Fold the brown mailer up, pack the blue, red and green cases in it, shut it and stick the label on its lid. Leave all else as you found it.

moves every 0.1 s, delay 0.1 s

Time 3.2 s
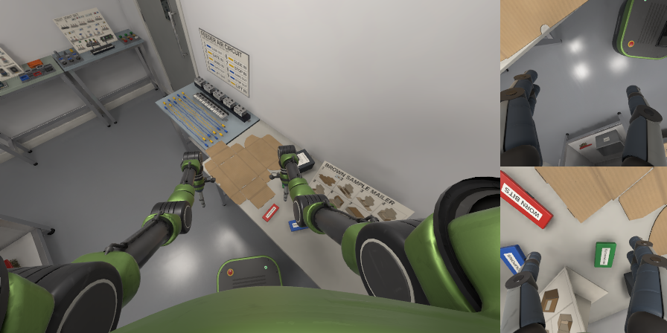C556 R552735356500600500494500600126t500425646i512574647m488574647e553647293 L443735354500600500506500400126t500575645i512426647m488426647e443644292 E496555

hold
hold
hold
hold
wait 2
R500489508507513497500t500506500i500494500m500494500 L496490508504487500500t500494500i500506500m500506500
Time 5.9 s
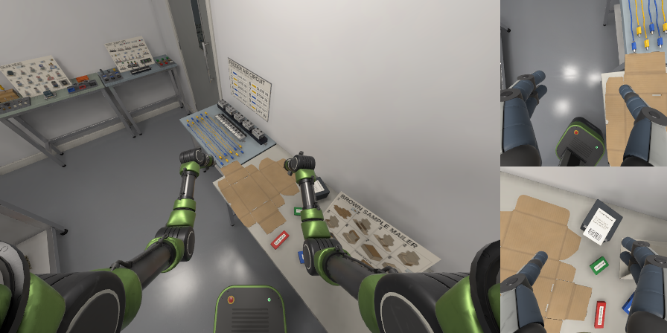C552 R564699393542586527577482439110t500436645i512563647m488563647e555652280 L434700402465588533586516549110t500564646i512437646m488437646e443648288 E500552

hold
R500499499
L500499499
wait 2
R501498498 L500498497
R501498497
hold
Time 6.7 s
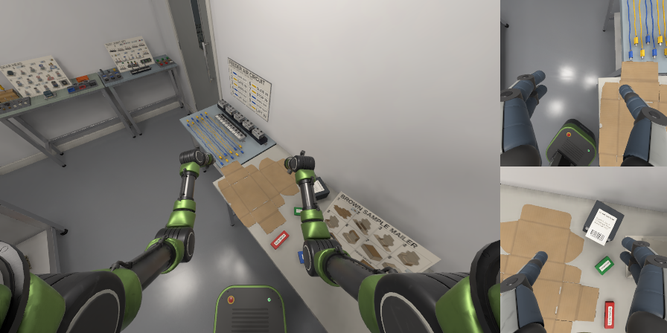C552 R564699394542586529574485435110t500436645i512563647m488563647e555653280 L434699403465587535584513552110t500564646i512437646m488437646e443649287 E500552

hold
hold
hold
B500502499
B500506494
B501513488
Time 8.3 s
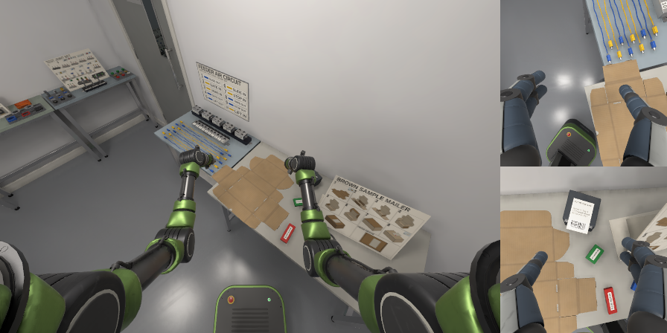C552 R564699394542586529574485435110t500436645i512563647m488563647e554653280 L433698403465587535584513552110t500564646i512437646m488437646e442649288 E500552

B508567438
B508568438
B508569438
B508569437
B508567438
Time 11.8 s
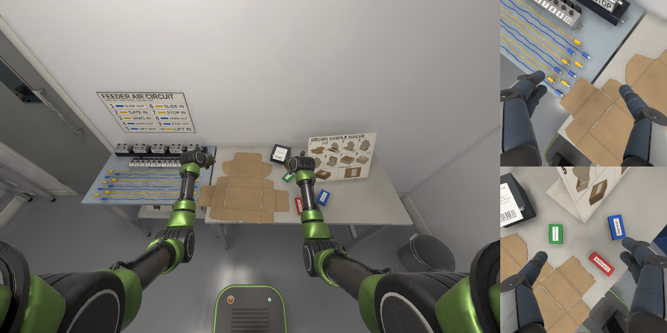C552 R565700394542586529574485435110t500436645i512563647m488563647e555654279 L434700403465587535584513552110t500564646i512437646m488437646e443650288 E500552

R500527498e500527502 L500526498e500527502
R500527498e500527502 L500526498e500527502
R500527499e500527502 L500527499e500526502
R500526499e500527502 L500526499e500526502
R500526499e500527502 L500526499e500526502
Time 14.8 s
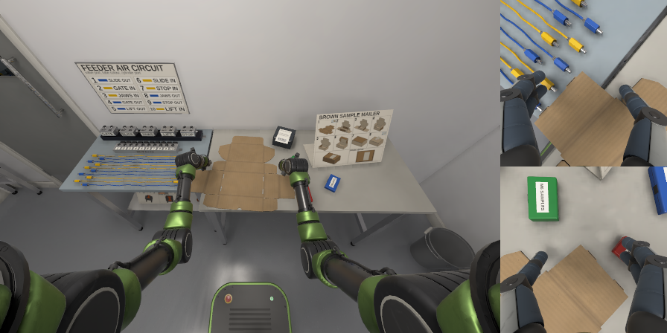C552 R557702393539588528574488434110t500436645i512563647m488563647e553653279 L428702402465588533582512555110t500564646i512437646m488437646e441649287 E500552

hold
R499509498 L501508499
R498517497 L502517499500501500500
R497521496500501500500 L502521499
R498518497 L501517499
R499511498 L501510499
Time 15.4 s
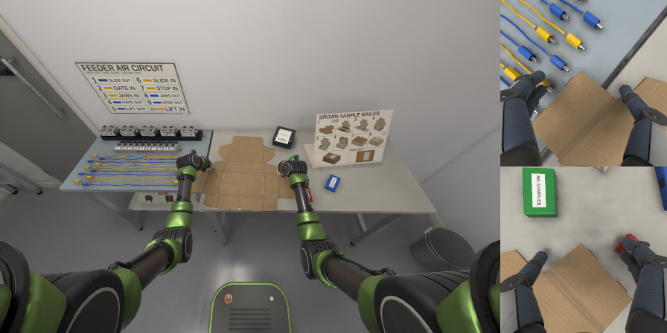C552 R556707392540588527573488433110t500436645i512563647m488563647e553653279 L429707402465588533583512555110t500564646i512437646m488436646e441649288 E500552

Lm500502501
Lm500503501
Lt500501500
Lm500505501
Rt500500501 Lm500505502
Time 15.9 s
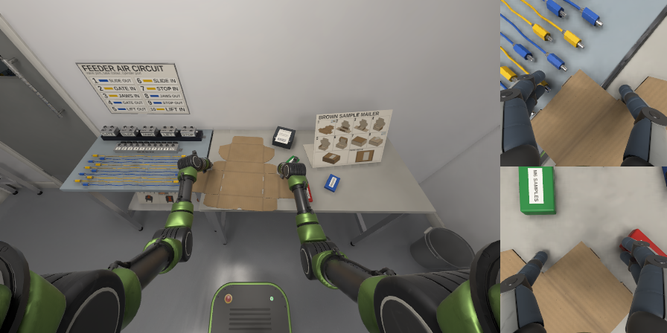C552 R556708393539587529573490432110t500436645i512563647m488563647e553653280 L429707403465587534583512555111t500563646i512437646m488434646e441649289 E500552

R500504497 L501506496m500506502
R500503493 L503504493m500507502
R500502489 L505503487
R500501485498499499500 L506502482t500501500m500507502
R500501482 L506501476499499500500m500502500
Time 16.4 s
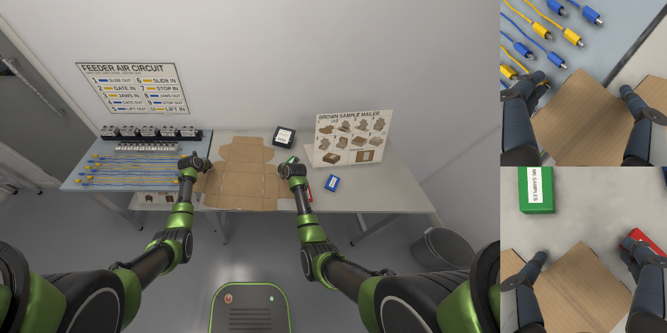C552 R556707392539588529573490432112t500434646i512563647m488563647e553654277 L429707402465587534583512555110t500565645i512437646m488438647e441649287 E500552

R501500479498498499500 L505500472m500498499
R502500477t500503500 L504500469499499501500m500497499
R502500476498498499500 L503500466499498501500t500499500
R503500475499498499500t500503500 L503500465t500498500
R503500473499497499500 L503500464499498500500m500499500
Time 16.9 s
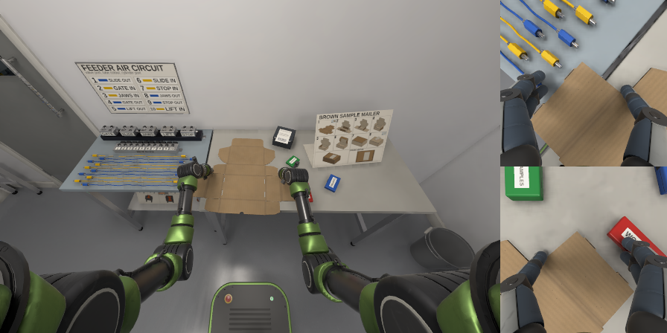C552 R556707383538588529574489434111t500436645i512563647m488563647e554657268 L431707389465587533581511557111t500566645i512437646m488438647e443655273 E500552

R503500473 L502500465499498500500t500498501
R503500474499497499500 L502500466499498500500
R503500475 L502500468500498501500t500498501
R503501477499498499500t500501501 L502500470500498501500
R502501479500498500500 L501500472
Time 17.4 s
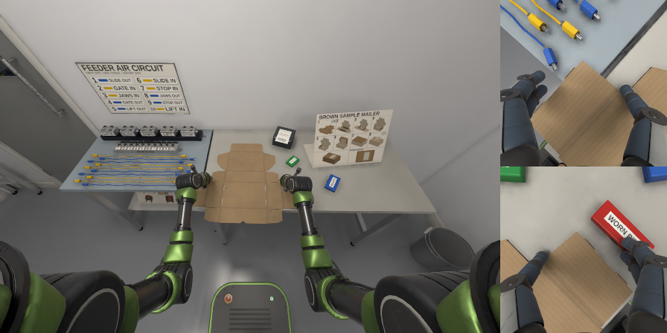C552 R557707374538588530576489437110t500436645i512563647m488563647e554659260 L432707378464588532580511559110t500564646i512437646m488437647e444658263 E500552

R502501481 L501501475499498500500
R502501482 L501501478
R502501483499498499500 L501501480t500499500
R502501487 L501500484499499501500
hold
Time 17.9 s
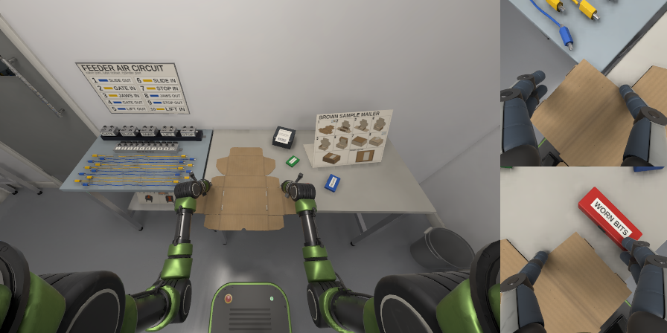C552 R558707366537588531578489438110t500436646i512563647m488563647e555660251 L433707367463588531579511561110t500564646i512437646m488437647e444660252 E500552

R501501496
hold
hold
R498488505501492496500t500508500i500491500m500491500 L510489495504508500500
R495477512503483492500t500511500i500488500m500488500 L521480491509517501500
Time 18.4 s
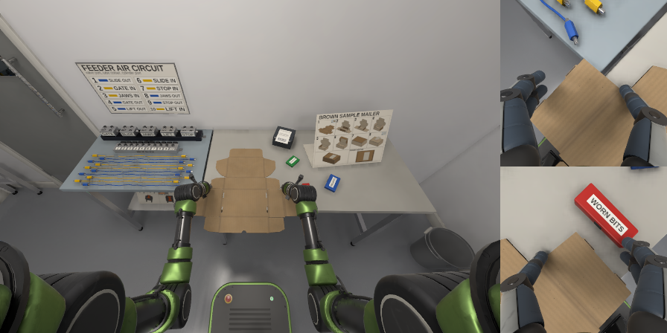C552 R558707365537588531579489439110t500436646i512563647m488563647e555660251 L433707366463588531578512561110t500564646i512437646m488437647e444660252 E500552

R493474519506473487500t500511500i500488500m500488500 L535480483515527502500
R491481521508467483500t500511500i500488500m500488500 L545487477519532503500t500501500
R491490523509463481500t500510500i500495500m500495500 L552495472522535504500
R490494523510462480500t500504500i500495500m500495500 L556498469525536505500
R491495524512463479500t500504500i500496500m500496500 L558500468527535507500
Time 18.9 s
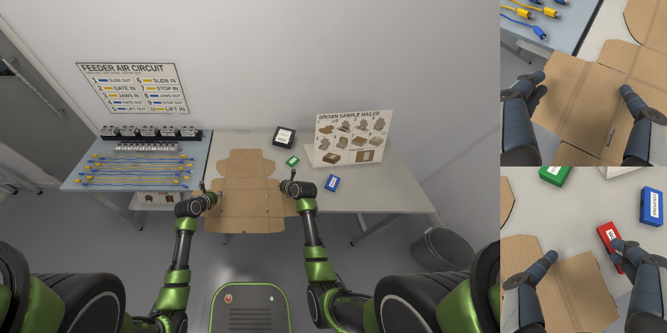C552 R555700373537576554593474473077t500453646i512547647m488547646e555660252 L449701359478576561596505528110t500564646i512437646m488437647e445660236 E500552

R491495524513463478500t500506499i500494500m500494500 L561501466528534507500
R491496524513463478500t500502500i500498500m500498500 L563500465529533508500
R491495524513463478500t500507499i500493500m500493500 L564502464529532508500
R491496523513464478500t500499500i500501500m500501500 L555510469525527507500
R491495524514464478500i500501500m500501500 L542519476519520505500
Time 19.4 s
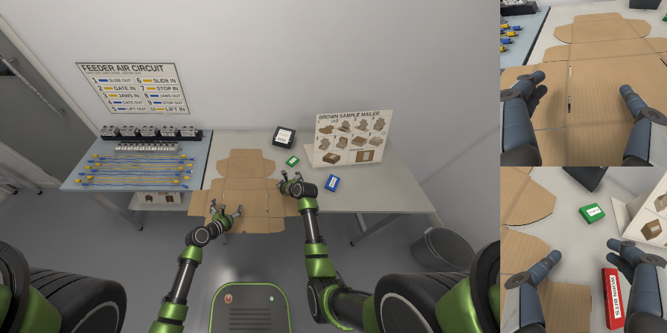C552 R551698384521555581584447514065t500459645i512540647m488540647e555659255 L475701346507545589598514485110t500564646i512437646m488437647e441656217 E500552

R491496524514464478500 L525520485512512502500
R491496524514463478500 L512515493
R492496524514463478500 L504510497
R492496524514463478500 L501507499
R493497524513463479500 L500507499
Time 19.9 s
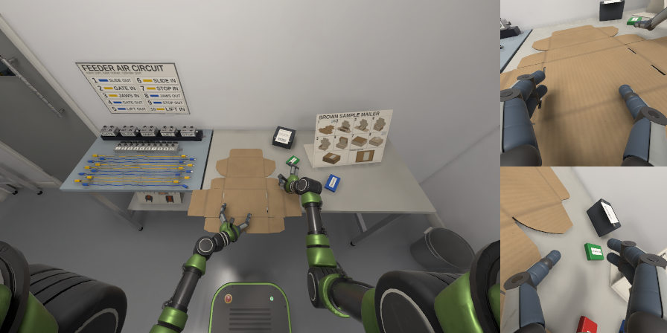C552 R546696396485534593545419537069t500456645i512542647m488542646e557658265 L484707342519532593595519474109t500563646i512437646m488437647e438655216 E500552

R493497525513463479500
R494497525513462480500 Lt500502499
R493497526512462480500
R494497526512462480500
R493499525511464481500
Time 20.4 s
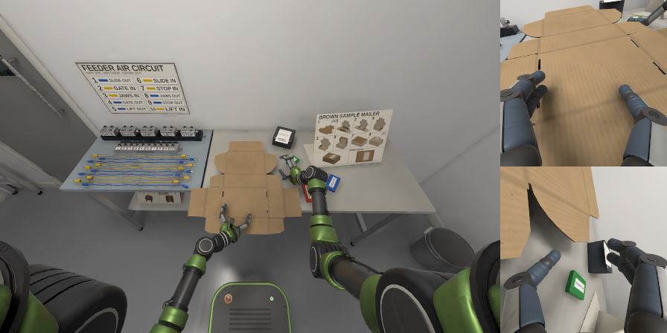C552 R543695405450527582504406534069t500456645i512542647m488542646e560653278 L484708342519532593595519474109t500563646i512437646m488437647e438655216 E500552

R495507518508473486500
R497515510504484492500 Lt500503499
R499515503501493496500
hold
hold
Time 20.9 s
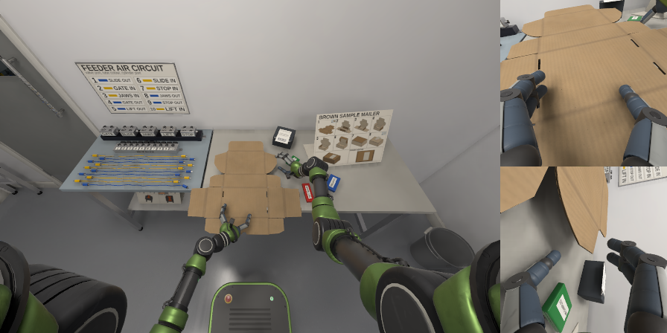C552 R541699411432530567481405523069t500456645i512542647m488542646e563645295 L484708341519532593595519474109t500564645i512437646m488437647e438655216 E500552

Lt500503500
hold
hold
R489499499
R478499499
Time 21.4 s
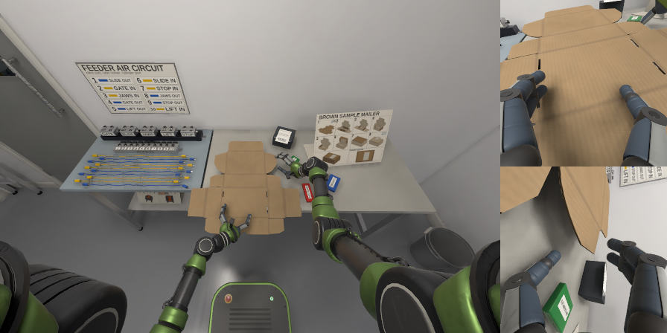C552 R541699411432530567481405523069t500456645i512542647m488542646e563645295 L484708341519532593595519474110t500564646i512437646m488437647e438655216 E500552

R469499499
R466499499501500500500 L500500500
R467495498504498500500 L503493503499500500500
R470492496507496500500 L507487508499500498500
R480492496 L514487516500500496500
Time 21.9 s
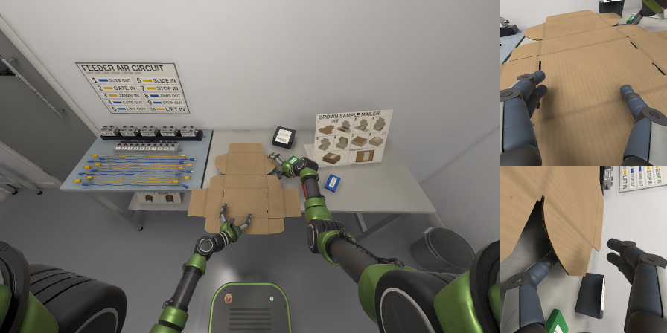C552 R529699411432529567480404521069t500456645i512542647m488542646e559646294 L484707342520533592595519473111t500565645i512437646m488437647e438655216 E500552

L519493521500500494500t500499500
L521500524500500493500t500498500
R499499499 L519505523500500493500
L513509517500500495500
L507513510
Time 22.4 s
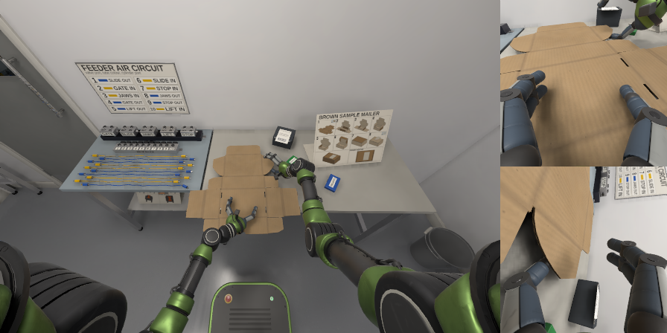C552 R525697410430526566480404517070t500456645i512542647m488542646e557647291 L492706351522531592596510473110t500564645i512437646m488437647e439658226 E500552

L502515505
R500496498502498500500 L501516502
R501483493510491500500 L500514501
R502468488518483499500
R503454483520475499500
